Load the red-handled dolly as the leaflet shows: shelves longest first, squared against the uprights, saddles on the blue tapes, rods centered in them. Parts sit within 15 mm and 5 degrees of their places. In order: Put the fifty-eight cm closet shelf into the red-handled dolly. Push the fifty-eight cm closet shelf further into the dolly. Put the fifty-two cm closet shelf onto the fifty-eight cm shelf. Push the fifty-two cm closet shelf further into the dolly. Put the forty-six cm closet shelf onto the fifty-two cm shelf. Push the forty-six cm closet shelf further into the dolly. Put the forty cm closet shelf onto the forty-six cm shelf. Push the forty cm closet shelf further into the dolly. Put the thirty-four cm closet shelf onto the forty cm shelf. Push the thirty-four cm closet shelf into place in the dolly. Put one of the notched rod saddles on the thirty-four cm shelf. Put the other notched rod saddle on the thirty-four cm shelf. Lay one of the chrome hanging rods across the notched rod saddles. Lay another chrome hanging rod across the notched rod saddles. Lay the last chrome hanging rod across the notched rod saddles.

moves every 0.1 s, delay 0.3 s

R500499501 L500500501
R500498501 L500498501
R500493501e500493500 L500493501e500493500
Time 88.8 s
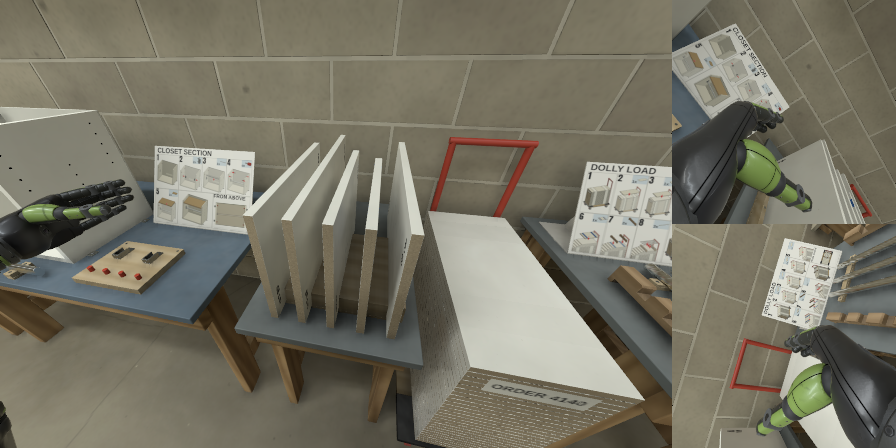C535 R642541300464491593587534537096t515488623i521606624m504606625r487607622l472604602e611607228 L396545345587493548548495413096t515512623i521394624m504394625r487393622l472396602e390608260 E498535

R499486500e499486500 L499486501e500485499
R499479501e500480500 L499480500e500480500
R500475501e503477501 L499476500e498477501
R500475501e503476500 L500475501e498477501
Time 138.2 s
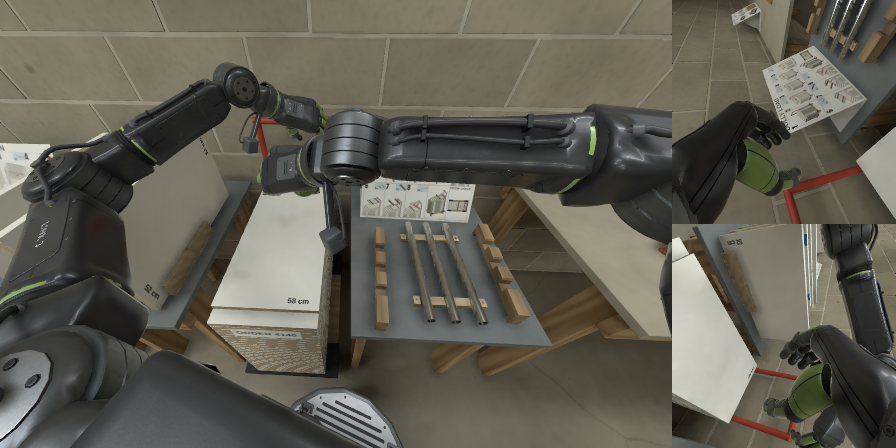C546 R478566344503572569400500505056t515511625i521582625m504582625r487583622l473585609e573522289 L481565401505572569400500507040t515481624i521426626m504426625r488425622l473424610e403549322 E521546

B482560500
B482560500
B482560500
B483559500
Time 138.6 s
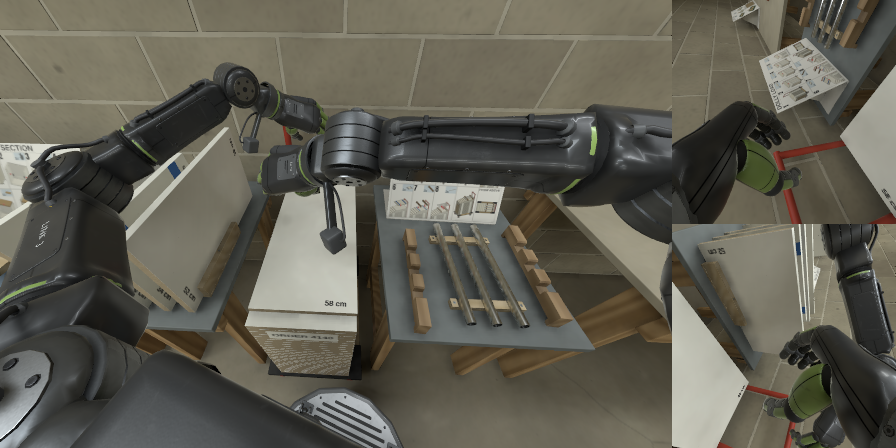C546 R478566344503572569400500505056t515511625i521582625m504582625r487583622l473585609e573522289 L481565401505572569400500507040t515481624i521426626m504426625r488425622l473424610e403549322 E521546

B483558500
B483556500
B484554500
B485552500
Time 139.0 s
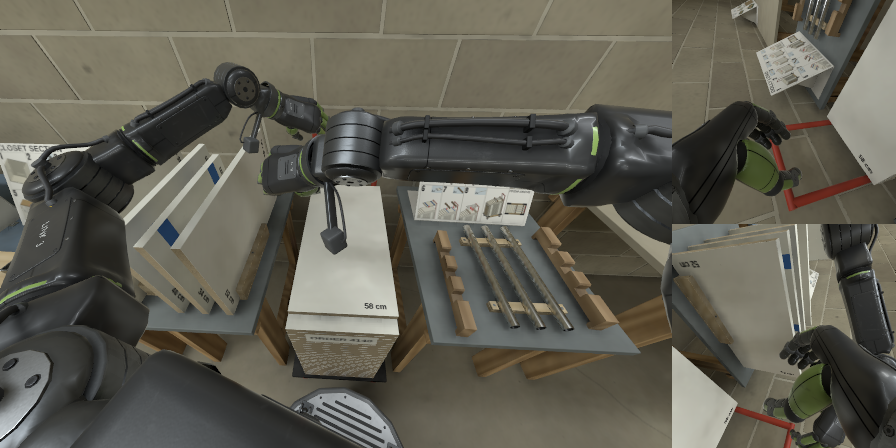C546 R478566344503572569400500505056t515511625i521582625m504582625r487583622l473585609e577522289 L482565401505572569400500507040t515481624i521426626m504426625r488425622l473424610e407549322 E521546

B486549501
B487544501
B488540500
B489536500
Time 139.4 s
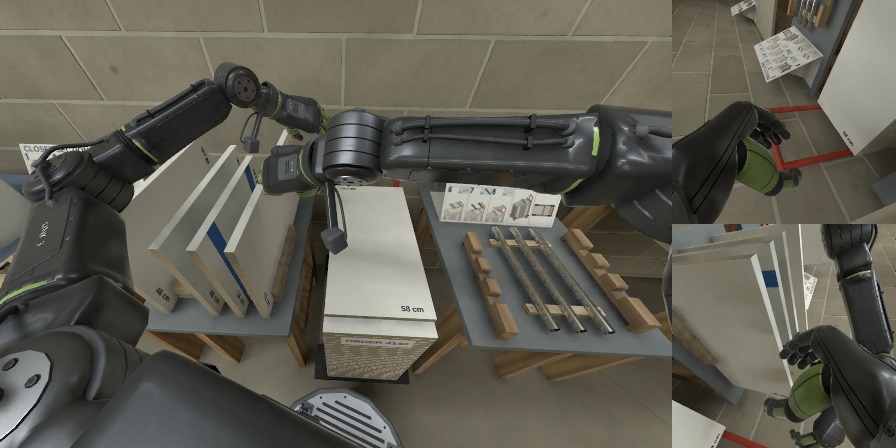C546 R478566344503572569400500505056t515511625i521582625m504582625r487583622l473585609e574522289 L482565401505572569400500507040t515481624i521426625m504426625r488425622l473424610e404549323 E521546

B491531500
B492525500
B494520500
B496515500
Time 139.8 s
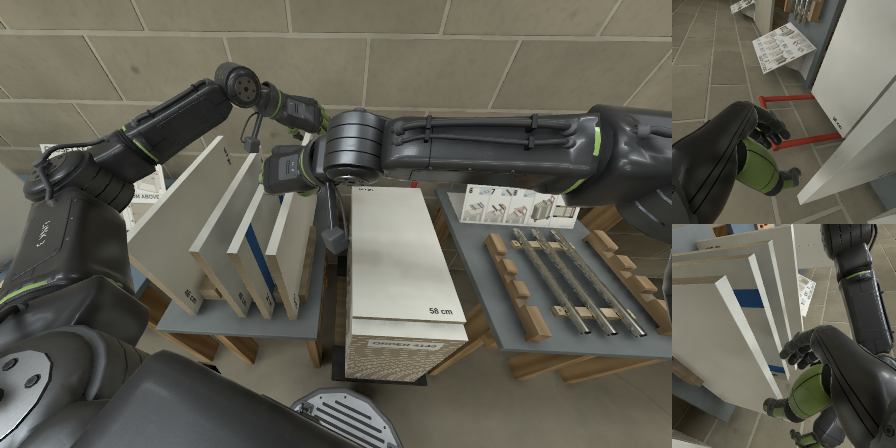C546 R479566344503572569400500505056t515511625i521582625m504582625r487583622l473585609e575522289 L482565401505572569400500507040t515481624i521426625m504426625r488425622l473424610e404549323 E521546

B498509500
hold
hold
hold
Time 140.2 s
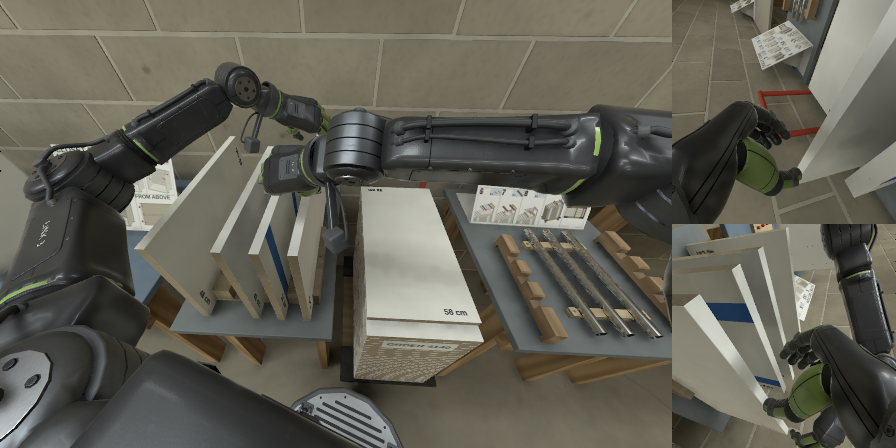C546 R479566344503572569400500505056t515511625i521582625m504582625r487583622l473585609e575522289 L482565401505572569400500507040t515481624i521426625m504426625r488425622l473424610e404549323 E521546

hold
hold
R503505498t500506500i500493500m500493500r500493500l500492500 L504504498t500499500i500501500r500503500l500503500
R508511498i500489500m500489500r500489500l500489500 L509509498t500493499i500504499m500501500
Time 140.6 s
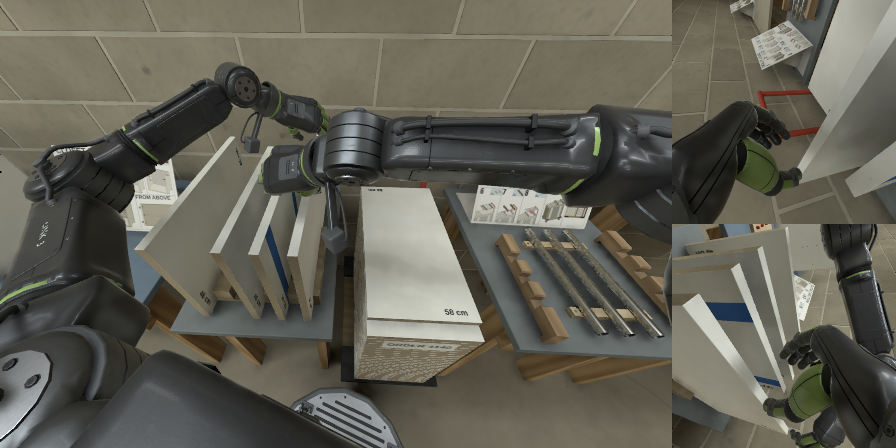C546 R478566344503572569400500505056t515511625i521582625m504582625r487583622l473585609e573522289 L482565401505572569400500507040t515481624i521426625m504426625r488425622l473424610e403549323 E521546

R509518499500501500500t500506500m500494501r500495500l500495500 L510517499t500497500i500503500m500503500r500503500
R506524501t500505500m500495500r500495500l500496500 L506523500t500492499i500504500m500502500
R501529501t500504500 L502529500t500501500i500500501m500502500
R499530499t500504500 L499530500
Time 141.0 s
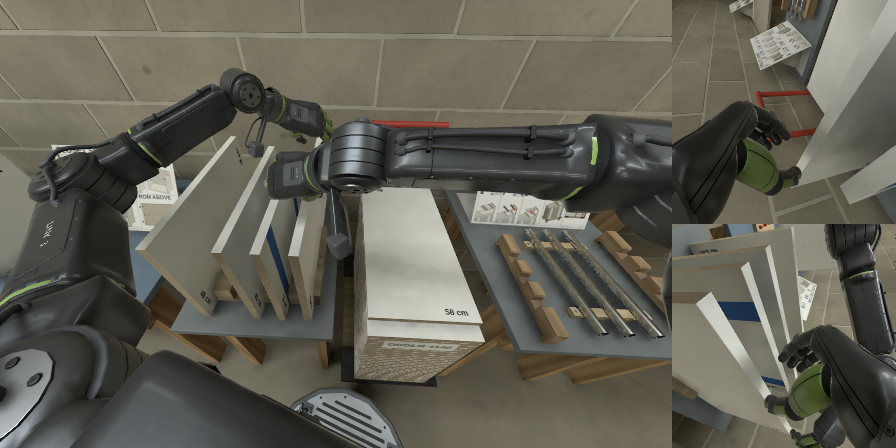C546 R480569344504572570400500505043t515516625i521575625m504574625r487575622l473576609e575524289 L484568401505572569400500507035t515477624i521428625m504426625r488427622l473426610e404550323 E521546

R500525498t500503499i500498500 L500526500i500499500
R501519498t500508498i500496499m500498499 L501519499
R501510498t500501500i501500500m500500501 L502509498
Ri500501500m500501500 L501502498
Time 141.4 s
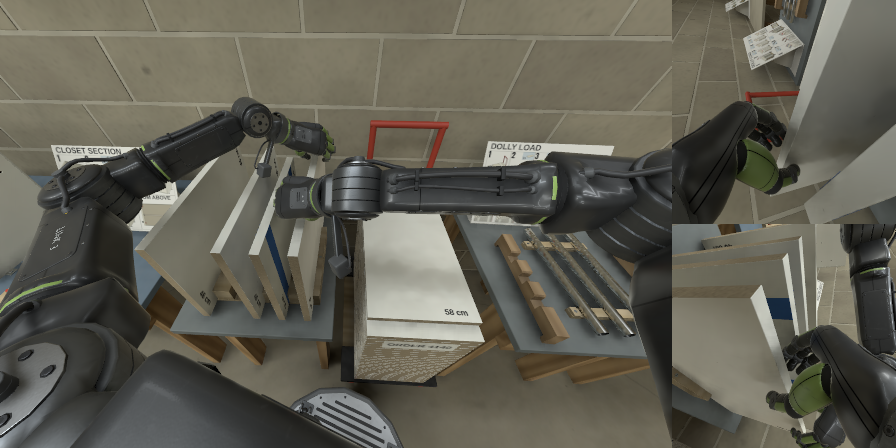C546 R481583344504572569400500506035t515521625i521571625m504571625r487572622l473574609e576534292 L484582402505572569400500507033t515477624i521429626m504429625r488428622l473426610e403555322 E521546

hold
hold
hold
hold
Rm500499500
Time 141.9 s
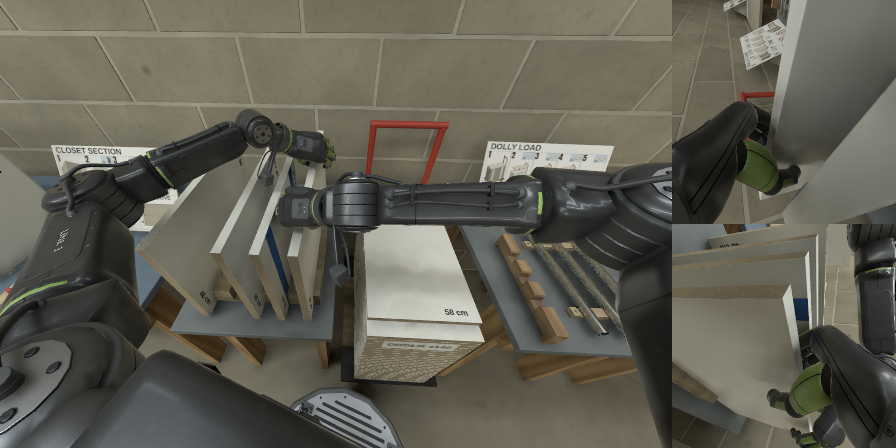C546 R481586344504572569400500506034t515522625i521571625m504572625r487572622l473574609e576536293 L485585402505572569400500507034t515477624i521429625m504429625r488428622l473426610e403556322 E521546

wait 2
Rt500506500i500496500m500496500r500495500l500495500 Lt500496501i500505500m500504501r500505500l500503500
L501498499
Rt500506500i500496500m500496500r500495500l500495500 Lt500496500i500506500m500505500r500505500l500504500
Rt500505500i500496500m500496500r500495500l500495500 Lt500494500i500506500m500506500r500505500l500505499
Rt500505500i500496500m500496500r500495500l500495500 Li500506500m500506500r500505500l500505500
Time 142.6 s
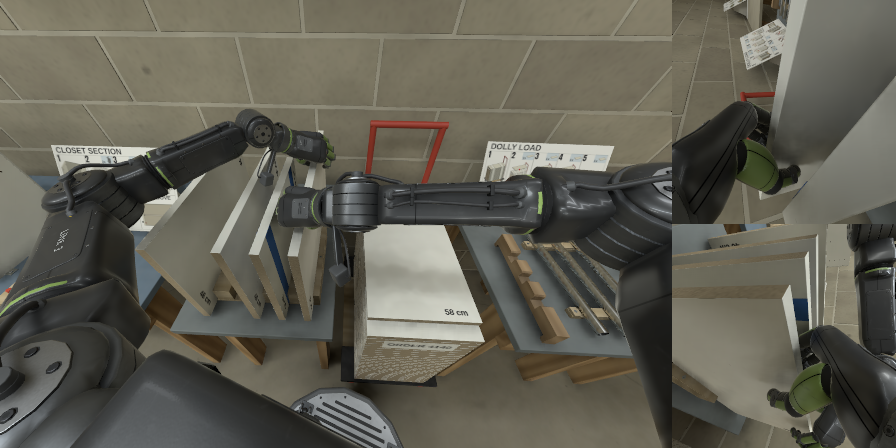C546 R481586344504572569400500506027t515526625i521568625m504568625r487568622l473571609e576536293 L485585402505572569400500507028t515475625i521432626m504431626r488432622l473428610e403556322 E521546

Rt500505500i500495500m500496500r500495500l500495500 Lt500496500i500506500m500505500r500505500l500505500
Rt500505500i500495500m500496500r500495500l500495500 Lt500501500i500506500m500506500r500505500l500505500
R501499499t500500499i500499500m500496500r500499500l500495500 Li500501500m500506500r500505500l500506500
Rt500507498i500497499m500499500r500498499 Lt500497499i500503499m500501499r500507500l500508500
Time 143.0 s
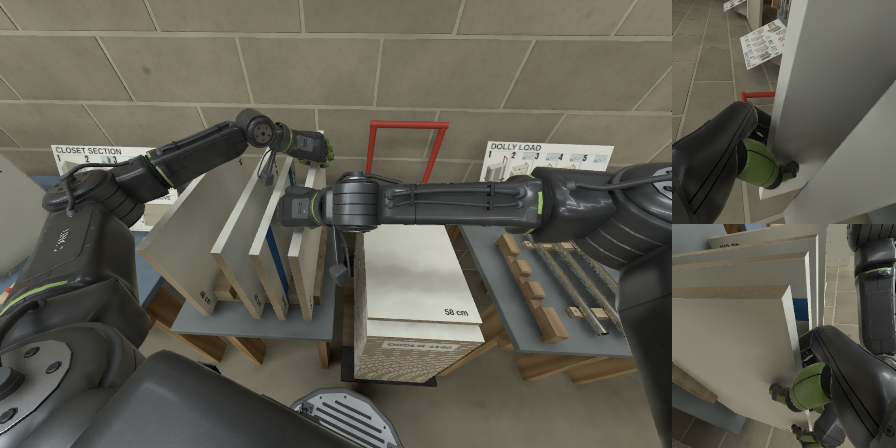C546 R481586344504572569400500506017t515531625i521563625m504564625r487563622l473565609e576536293 L485585402505572569400500507017t515471625i521439626m504438626r488438622l472434609e403556322 E521546

Rt502521493i500491497m500497498r501496499 Lt501483495i499507497m500502498
Rt503532487i499485495m500494497r501495498 Lt503471490i499514495m500504497r500504499
Rt504534484i499483493m500492496 Lt504463484i499518493m500508496r501506497
R501498499i499482493m500491496r500494498l500499500 L501498498t504465485r501507497
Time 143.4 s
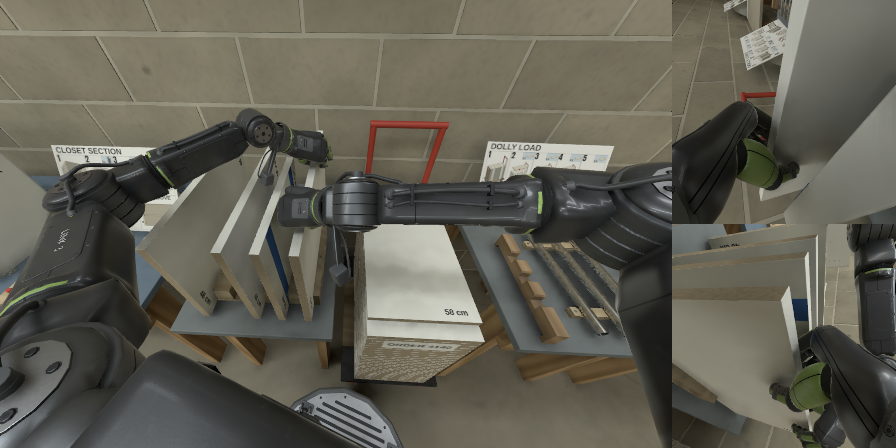C546 R481586344504572569400500505015t515532624i521562625m504563625r487562622l473560609e576536293 L485585402505572569400500507016t515472625i521441625m504440625r487442623l472442610e403556322 E521546

R500497499t504532485 L501497498l500501500
R500494499 L501493498
R500489499r501494498 L501488498
R501480499 L501480498
R501471497e500479495 L501469497
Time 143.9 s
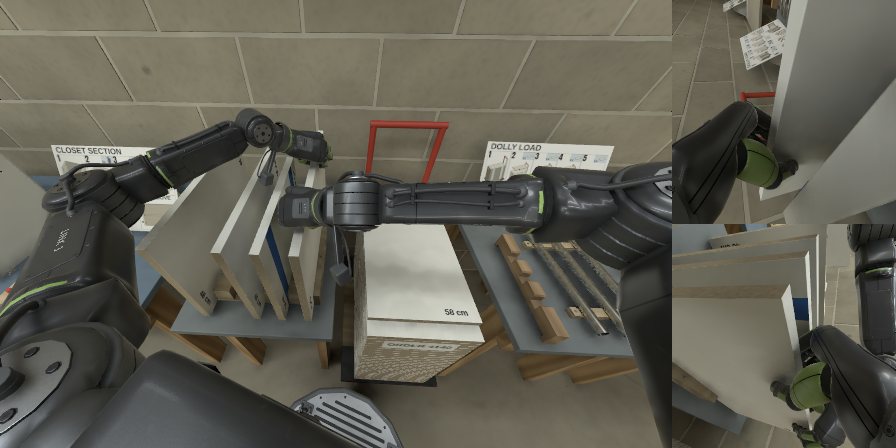C546 R481586344504572569400500505013t516534624i521562625m503563625r487563622l473559609e576536292 L485585402505572569400500507013t515469624i522441626m504441625r487441622l472444609e403556322 E521546

R501462495 L501460496
R500456495 L501453495e503483504
R500457497e498486496 L501454496e505483504
R500464498e497483494 L501462497e506488504
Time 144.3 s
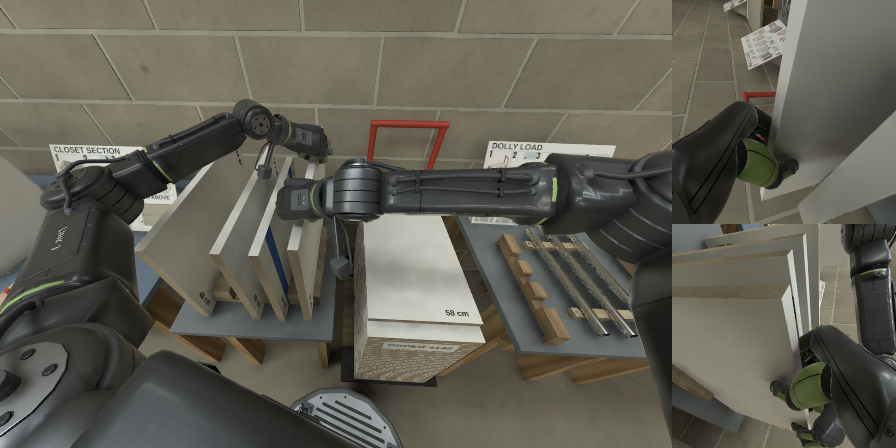C546 R481578344504572569400500505013t516534624i522562625m503563625r488563622l473559609e576528289 L485578401505573568400500508013t516469624i522441626m504441625r487441623l472444609e404553322 E521546

R501477498e497485495 L501476498e505493502
R500486498e498493498 L501486498e502496501
Re499500500 Le500499500
Lt502466485r501508496
